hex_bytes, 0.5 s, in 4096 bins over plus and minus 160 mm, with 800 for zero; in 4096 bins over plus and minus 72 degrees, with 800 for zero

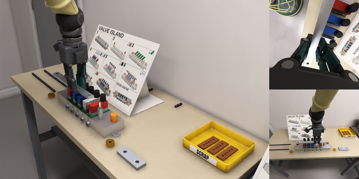R -201 409 855, 0 100 0, 77 0 64, 21. Camera 570, 0 45 89, 100 0 0

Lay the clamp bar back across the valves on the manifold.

7EE8898BA800800801FFF
